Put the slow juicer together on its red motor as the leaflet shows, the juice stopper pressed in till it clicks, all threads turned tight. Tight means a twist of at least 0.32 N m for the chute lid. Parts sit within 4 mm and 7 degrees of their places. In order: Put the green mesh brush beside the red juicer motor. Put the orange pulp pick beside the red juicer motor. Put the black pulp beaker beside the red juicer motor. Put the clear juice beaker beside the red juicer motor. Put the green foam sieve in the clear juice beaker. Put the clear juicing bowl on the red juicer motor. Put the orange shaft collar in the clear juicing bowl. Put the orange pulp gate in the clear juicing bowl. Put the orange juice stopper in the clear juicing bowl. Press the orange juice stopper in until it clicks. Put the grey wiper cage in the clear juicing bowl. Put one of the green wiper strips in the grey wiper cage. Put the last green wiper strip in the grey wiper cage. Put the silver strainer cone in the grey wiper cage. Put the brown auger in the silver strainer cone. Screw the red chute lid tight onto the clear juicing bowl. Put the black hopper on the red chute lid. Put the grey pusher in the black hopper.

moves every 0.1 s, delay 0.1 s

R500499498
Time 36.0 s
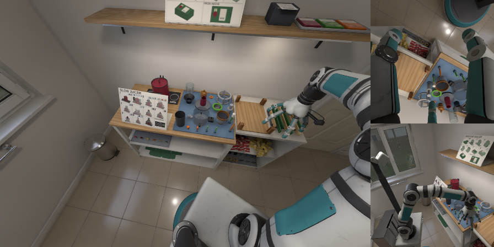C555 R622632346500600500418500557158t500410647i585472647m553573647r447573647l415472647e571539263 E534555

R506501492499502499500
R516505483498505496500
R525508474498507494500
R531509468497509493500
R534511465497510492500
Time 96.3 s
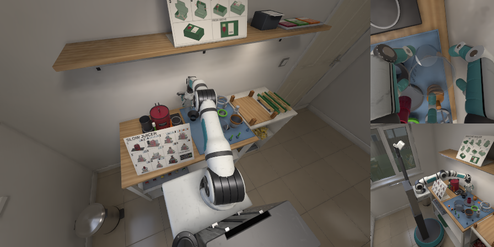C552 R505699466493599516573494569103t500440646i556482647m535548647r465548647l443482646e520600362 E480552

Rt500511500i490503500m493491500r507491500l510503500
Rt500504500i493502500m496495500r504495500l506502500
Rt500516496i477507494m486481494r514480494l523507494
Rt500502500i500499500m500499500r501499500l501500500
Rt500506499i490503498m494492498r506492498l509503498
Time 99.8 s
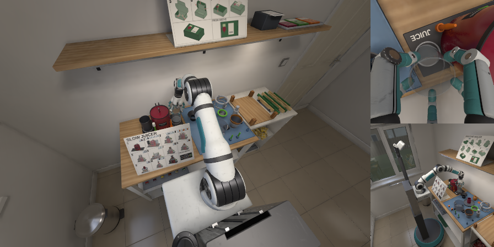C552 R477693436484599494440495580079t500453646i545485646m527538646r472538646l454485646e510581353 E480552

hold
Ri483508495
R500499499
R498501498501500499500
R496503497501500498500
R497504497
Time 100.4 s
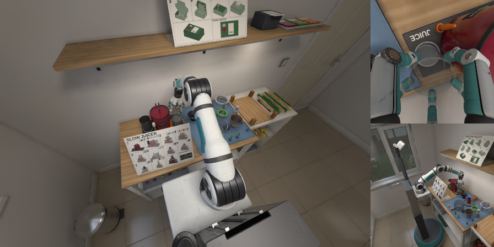C552 R477693436485599495440495580079t500453646i545485646m527538646r472538646l454485646e510581353 E480552

R499505498
R501507499
R501508499
R501505499
hold
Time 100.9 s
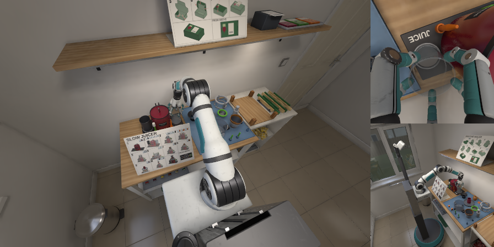C552 R476697435486599495440495580079t500453646i545485646m527538646r472538646l454485646e509583353 E480552

R501498499501500500500
R501498499
hold
Rt500509498i487506497m492488497r509488496l515506496
Rt500503499i495502499m497496499r503496499l505502499
Rt500499500i501500500m500501500r500501500l499500500
hold
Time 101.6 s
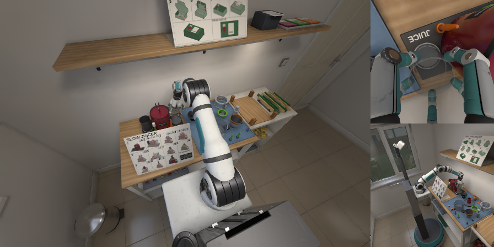C552 R476697435486599496440495580081t500452646i546485646m528540646r471539646l453485646e509583353 E480552

Rt500499500m501500500r499500500
Rt500499500i501500500m501500500r499500500l499500500
Rt500497500i503499500m502502500r498502500l498499500
Rt500496500i505498500m503504500r497504500l495498500
Ri504499500l496499500
Rm502502500r499502500l498499500
R501498499
R501488499
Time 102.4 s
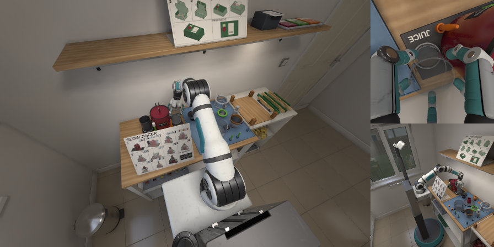C552 R476697436486599496440495580091t500447646i551483646m531544646r468543647l448483646e509583353 E480552

R501477499
R501471499
R503470500
R509472501500499500500
R519476503500498500500
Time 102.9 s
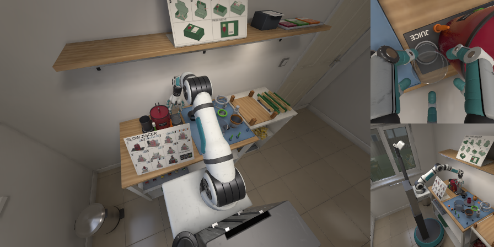C552 R476686436486599496440495580091t500447646i551483646m532543646r468544647l448483646e510577351 E480552

R535485507501497500500
R549493510502495500500
R555496511502495500500
R556497511502495500500
R555497511502495500500
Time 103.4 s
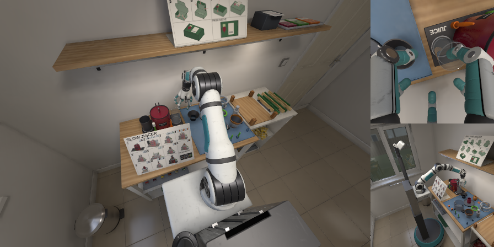C552 R496679440486599497434493575091t500447646i551484646m532543646r468544647l448483646e519573350 E480552

R554498511502495499500
R554498511503495499500
R553498511503495499500
R548498509502496499500
R539499507501496500500
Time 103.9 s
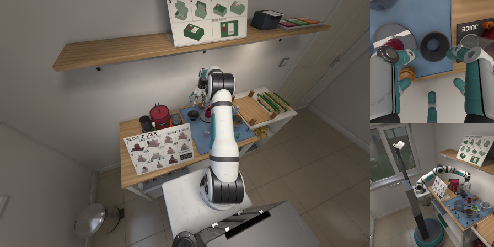C552 R525678447487599500427490568091t500447646i551484646m532543646r468544647l448483646e532576352 E480552

R522499504501498500500
R507499500
hold
hold
hold
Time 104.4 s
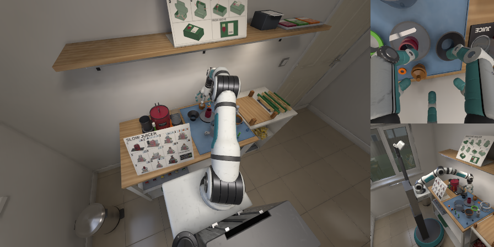C552 R536678449487599501425489566091t500447646i551484646m532543646r468544647l448483646e536578354 E480552

hold
hold
R499499499
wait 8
R500501499
R500507499e500510501
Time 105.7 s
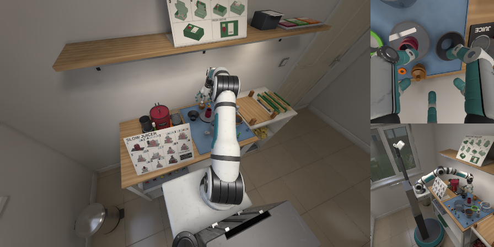C552 R535678449487599501425490566091t500447646i551484646m532543646r468544647l448483646e536578354 E480552

R500515499e500518501
R500522498e500523501
R500523499e500524501
R500521499e500523501
R500515499e500520500
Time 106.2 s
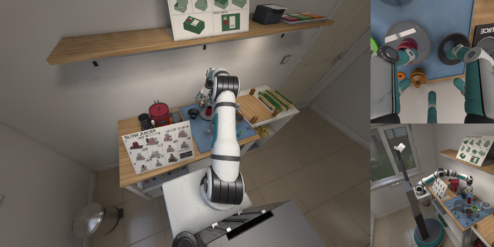C552 R535680449487599501425490566091t500447646i551484646m532543646r468544647l448483646e536579354 E480552

R500507499e500513499
hold
hold
hold
hold
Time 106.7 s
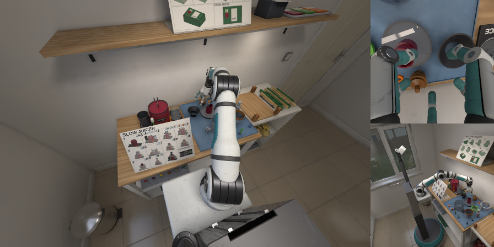C552 R535678449487599501425489566091t500447646i551484646m532543646r468544647l448483646e536578354 E480552

R515501501500499500500t500498500i501500500m501501500r500501500l499500500
R531501504501497500500t500495500i505498500m503504500r498504500l496499500
R543502506501496500500t500492500i508497500m505506500r495506500l493498500
R548503507501496500500m504506500
R550505506502496500500r497504500
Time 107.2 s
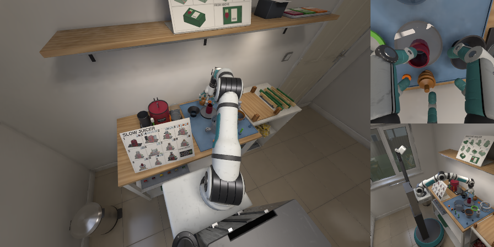C552 R547679451487599501423489563099t500442646i555482646m534546646r467546647l445482646e541582355 E480552

R550506506502495499500l498499500
R548510505502494498500
R546515503502494498500
R542523500502494498500
R537529497502494497500
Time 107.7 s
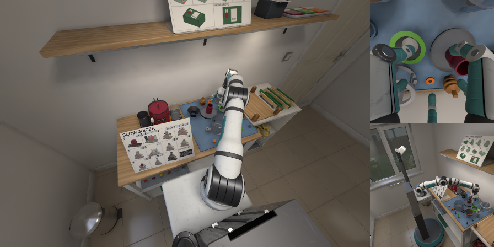C552 R573684454488599503417489554107t500439646i559481646m536550646r464550647l442481646e553595358 E480552

R526531496501495497500
R516526496501496497500
R507515497
R502503498
hold
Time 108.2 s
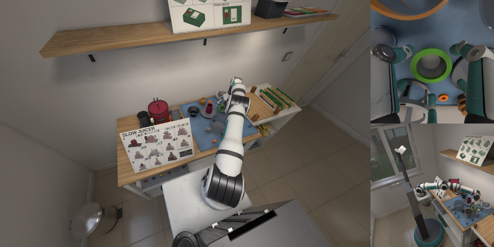C552 R586698453492600504412491547107t500439646i559481646m536550646r464550647l442481646e559606358 E480552

hold
R499499499
hold
R499503499
R499510500
R498514500
R498513499
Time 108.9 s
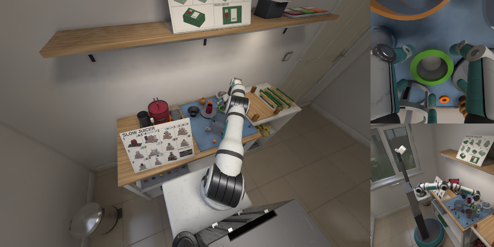C552 R586701454492600504412491547107t500439646i559481646m536550646r464550647l442481646e559609359 E480552

R499508498
hold
R500499498
hold
hold
R499499499
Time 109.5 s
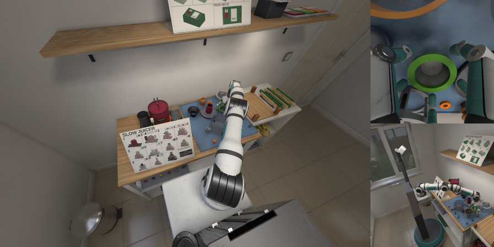C552 R586705454492600504412491547107t500439646i559481646m536550646r464550647l442481646e559611359 E480552

Rt500502500i498501500m499498500r501499500l502501500
Rt500506500i495502500m497496500r503496500l505502500
hold
Rt500505500i495502500m497496500r503496500l505502500
Rt500505500i495502500m497496500r503496500l505502500
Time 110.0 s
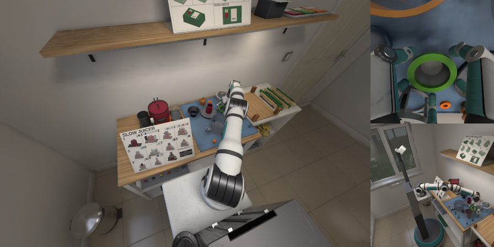C552 R586705454492600504412491547100t500443646i555482646m534547646r466547647l445482646e559612359 E480552

Ri495501500m497496500r503496500
Rt500502500i497501500r502497500l503501500
Rt500504499i493502499m496494499r504494499l507502499
R499497498
R498488498501499500500t500505499
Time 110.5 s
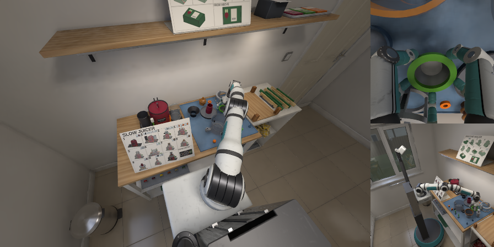C552 R586705454492600504412491547090t500448646i550484646m531543646r469543646l450484646e559612359 E480552

R496476498501498500500t500504500
R487464498500495500500i494502500
R478458496500492500500m497495500
R470457495500490500500
R466459494500490500500
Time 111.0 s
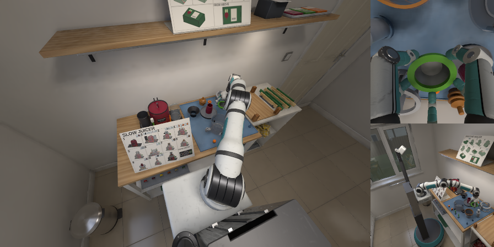C552 R579689453492600504408491539088t500449646i550484646m531543646r469542646l450484646e556598358 E480552

R461464494500489500500t500502500i496501500m498496500r502498500l504501500
R456469493500489500500t500501500i497501500m499497500r501499500l503501500
R452475491499489500500i498501500m499498500l502501500
R451480491499489500500t500501500i499501500m499499500r500500501
R450486491500489500500t500500501l501500500
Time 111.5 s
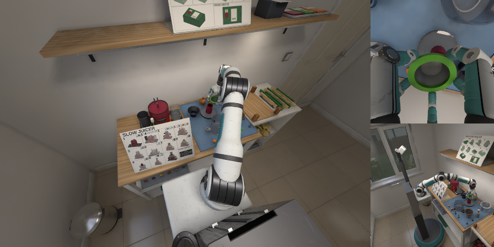C552 R556673450492600502402491519088t500449646i550484647m531543647r469542646l450484646e545580353 E480552

R449489490500490500500t500499500
R448491490500490500500t500501500i498501500r501498500l502500500
R448493490500490500500i498501499r501499499
R448495490500490500500t500504499i495501499m498496499r502497499l505502499
R448495491500490500500i494502499m497495499r503496499l506502499
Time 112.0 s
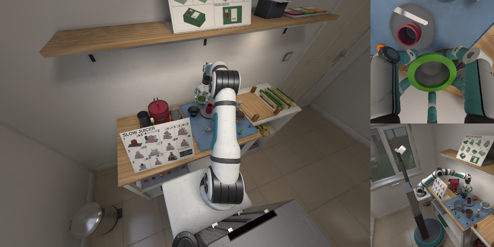C552 R528668445492600501400492500089t500448647i550484647m531543647r469543647l450484646e533570349 E480552

R448496490499490500500
R448496490499490501500i495502500r502497500l504501500
R448498490500490501500t500501500i497501500m499497500r502498500l503501500
R448499490500490500500i498501500r501499500l502501500
R448500490500490500500m500498500r501500500
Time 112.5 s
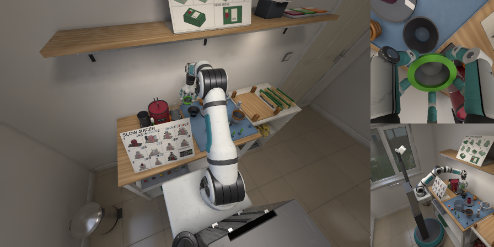C552 R499667440492600498402492481088t500449646i550484647m531543647r469542647l450484646e521568347 E480552

R450502490500491501500t500501500i499500500r500501500l501500500
R459506492500492501500t500501500m500499500
R470508494500494501500m499498500r500499500l502500500
R484505496i496502499m498497499r501497499l504501499
R495501498500499500500t500503499i495502499m497495499r502496499l505502499
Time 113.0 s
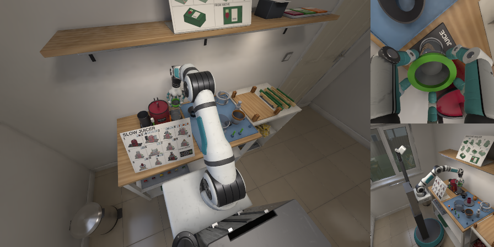C552 R477670436492600497406492467089t500448646i550483647m531543647r469543647l450484647e510571347 E480552

hold
Rt500503500m498496500l504501500
Rt500502500m498497500r501498500
Ri497501500r501499500l503501500
R502499500t500501500m499498500
R503499500i498501500r501500500l502500500
Rt500501500i499501500m500499500
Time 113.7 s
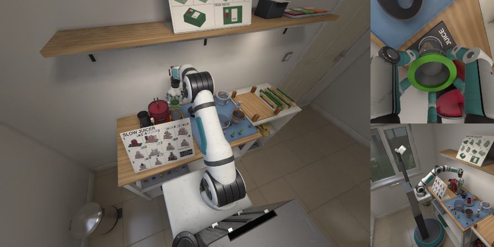C552 R477670436493600497406492467088t500449646i550484647m531543647r469542646l450484646e509571347 E480552

Rt500501500r499500500l501500500
Ri498501500m499498500r500499500l502501500
Ri497501499m498497499r501498500l503501500
R500499499500500501500t500502500i495501499m498496499r503497500l505501500
R498499498500500503500t500503499
R499501498499500503500
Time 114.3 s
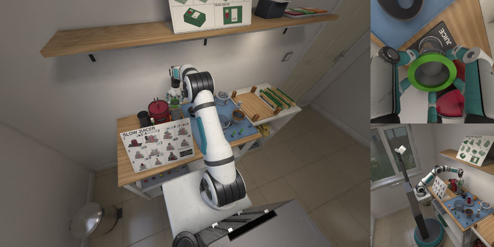C552 R477670436492600497406491467089t500448647i550483646m531543646r469542647l450484647e509571347 E480552

R500503498t500502500i497502500m498497500r501499500l503501500
R501506499t500501500i498501500m499498500r500499500l502501500
R501506499
R501508499i498501500m499499500r499500500
R501511499t500501500m499498500r500500499
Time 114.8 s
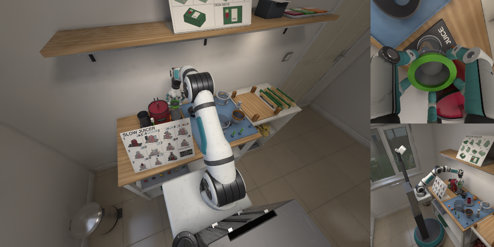C552 R476673436490599496406489467089t500448646i550484647m531543647r469542647l450484647e510572347 E480552

R501512499i497501500m499497500r501499500
R501510499t500503499i495502499m498496499r503497499l505501499
R501506499m497495499r503496500
R501502499
Rt500502500m498496500r502497500l504501499
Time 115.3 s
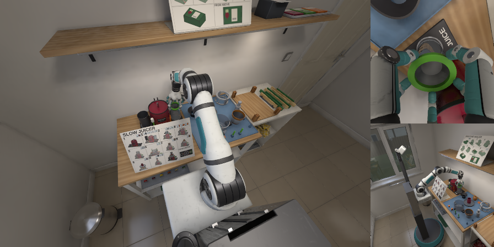C552 R476679436490599496406489467089t500448646i550484646m531543646r469542646l451484647e509574349 E480552

Ri497501500m498497500r502498500l503501500
Rm499497500r501499500
Rt500501500i499501500m499498500l501500500
Rt500500499i499500500m500500499r500499500l501500500
Rt500499500i501500500m500501500r499500500l499500500
Rt500499500r499501500
Rt500499500i501500500m501501500l499500500
Rt500498500i501499500m501501500r499502500l498499500
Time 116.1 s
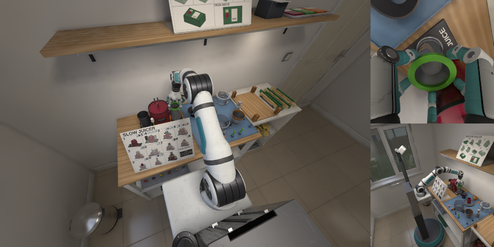C552 R476679436490599496406489467091t500447646i551484647m532544646r469543647l449484647e509574349 E480552

Rt500496500i504499500m503503500r497504500l496498500
Rt500496500l496498500
Ri503499500r498503500l497499500
hold
R501494499
R501485499
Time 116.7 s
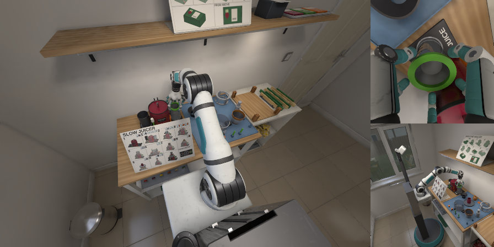C552 R476679436490599496406489467099t500443646i554482647m534547646r466546647l445482647e509574349 E480552

R507481497501499500500
R517484494501497500500
R525490491500496500500
R527495490500496499500t500499501
R521498492501497499500
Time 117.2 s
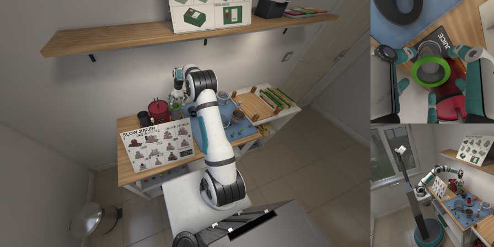C552 R482672434490599496408489463099t500443646i554482647m534547646r466547647l445482647e512568346 E480552

R510499496
hold
hold
hold
R515499494500497500500t500497500i504499500m502503500r498503500l496499500
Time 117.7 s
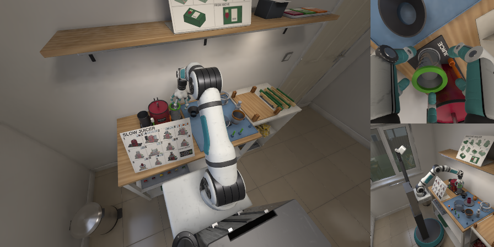C552 R487672432491600497408490461100t500442647i554482647m534547646r466547647l445482647e515566344 E480552

R530500489501495500500t500493500i507498500m504506500r496506500l493498500
R542501485501493499500t500490500i510497500m506508500r494508500l490497500
R548502482501492499500t500489500i511496500m506509500r493509500l489496500
R551503482501492499500t500489500i512496500m507510500r493510500l489496500
R551503482501492498500t500489500i512496500m507510500r493510500l489496500
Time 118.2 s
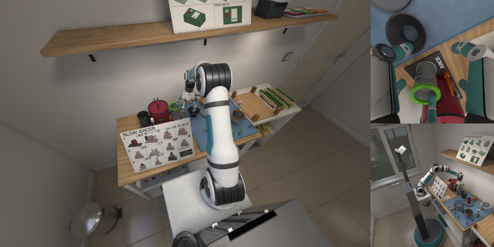C552 R504673426492600497413492452119t500432647i564479647m540554647r460554647l436479647e521559340 E480552

R550504482501492498500t500488500i511496500m507510500r493510500l489497500
R550505481501492498500t500487500i511497500m507509500r493509500l489497500
R550505482501491498500t500490500i510497500m506509500r494509500l489497500
R550505482501491498500
R550506482501492498500
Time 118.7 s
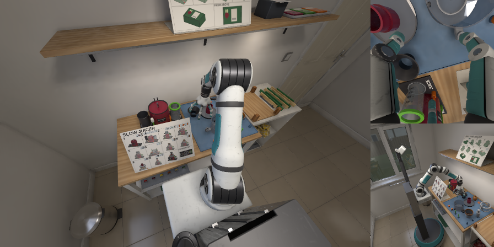C552 R531675417495600499421495439156t500413647i582474647m551569647r449569647l419474647e532554335 E480552

R550507482501492498500
R550507482501492497500
R548508482501492497500
R540510485500493498500
R530512489500495499500
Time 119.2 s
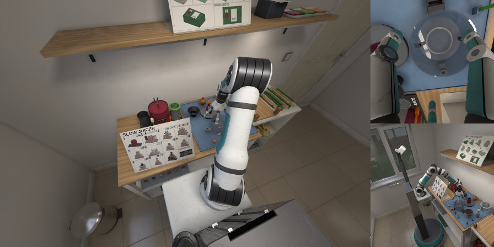C552 R558680408499600500432499427158t500411647i585473647m552572647r448572647l415473647e542552331 E480552

R516508493
hold
R499499499500500499500
R499499499
hold
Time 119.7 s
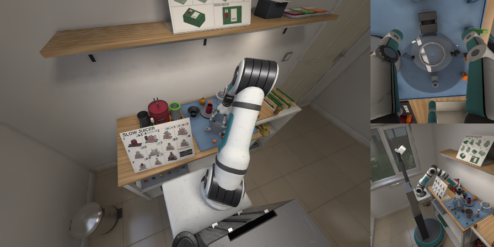C552 R566683405500600500435500424158t500411647i585473647m552572647r448572647l415473647e546553331 E480552

hold
hold
R499499499
hold
R499499499
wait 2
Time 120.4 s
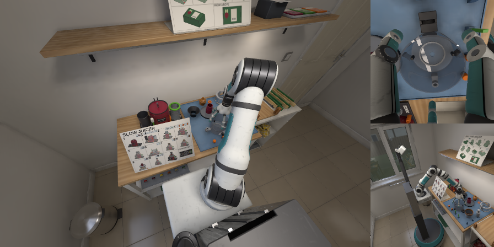C552 R566683405500600500435500424158t500411647i585473647m552572647r448572647l415473647e545553331 E480552

R500510498
R500521498
R500524499
R500520500
R500511499
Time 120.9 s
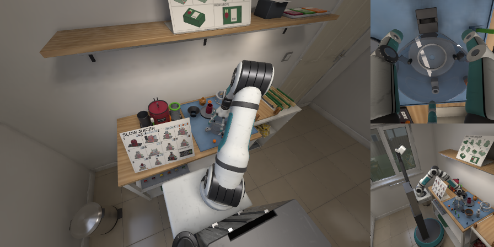C552 R565692405500600500435500424158t500411647i585473647m552572647r448572647l415473647e546556335 E480552

hold
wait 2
Rt500501500i499500500m499499500r500499500l501500500
Rt500504500i496501500m497496500r503496500l504501500
Rt500508500i492502500m495493500r505494500l508502500
Rt500510499i490503499m494492499r506492499l509503499
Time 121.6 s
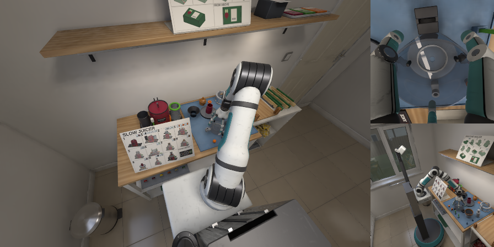C552 R565693405500600500435500424156t500414647i582473647m550569647r449570647l418473648e547557336 E480552

Ri494502500m499498500r503495500
Rt500507502i488504503m492489503r507489503l512504503
Rt500521503i467511502m479471502r520472502l532511503
Rt500537500i445518494m466452493r534453494l554517495
R500498499t500541498i441519490m464450490r537450490l558519491
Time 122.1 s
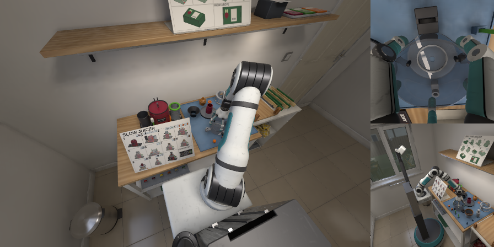C552 R565693405500600500435500424137t500423648i573476648m545562648r455562648l427476648e547557336 E480552

R498490499500502500500
R494481500501504500500
R486477501501510501500
R479477501501516501500
R475479502501518501500
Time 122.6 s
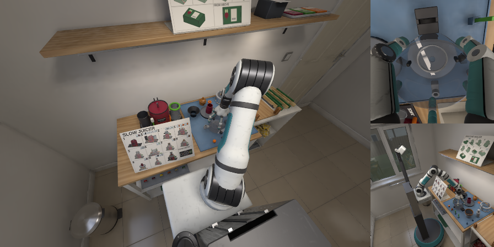C552 R561686405499600501427500432136t500424648i572477648m544562648r456562648l428477648e545554333 E480552

R474481502500518502500t500538498i443517491m466451491r535451491l556517492
R474483502500519502500
R474483502501519502500t500537499i444516492m467452492r534452492l555516493
R474483501500519502500
R474483502500519502500t500536499i446516493m468453493r533453493l553516494
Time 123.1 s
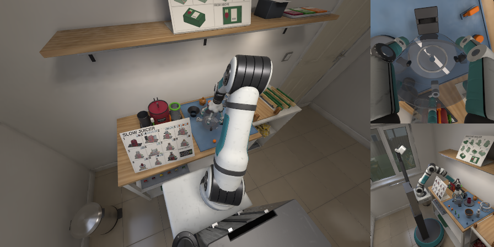C552 R547677407497600503408498462137t500424648i572477648m544562648r455562648l428477648e538549328 E480552

R474484502500519502500
R474483502500519503500i447516493m468454493r532454493
R475483502500519503500
R475484502500519502500i447515493m469454493l552515494
R474484502500518502500t500535499
